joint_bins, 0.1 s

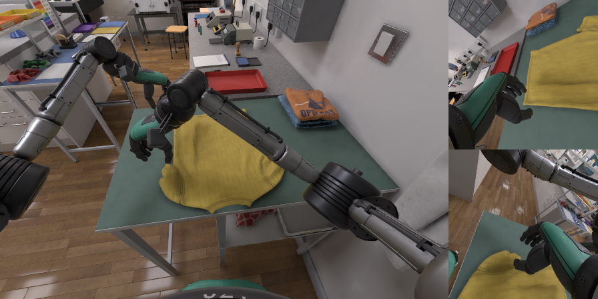R joints 54 3 -55 96 54 -80 -7, 395 172 1030, 0 3 -100, 21 98 3, 44, tips 14 17 124, 21 76 125, 4 76 126, -13 77 122, -27 78 110. L joints 60 31 -33 68 70 -76 -34, 628 203 1030, 3 -4 -100, -64 77 -5, 40, tips 15 -19 125, 21 -74 126, 4 -74 125, -12 -75 121, -27 -76 110. Torso joints 327. Base. Head 0 45. Camera 103 0 1382, 67 0 -74, 0 -100 0

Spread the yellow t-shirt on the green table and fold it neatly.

129 128 128 129 127 127 129 117 128 128 128 128 128 128 128 128 128 128 128 128 128 128 128 127 127 132 130 126 126 128 106 128 128 128 128 128 128 128 128 128 128 128 128 128 128 128 121 128 128 128 128 128
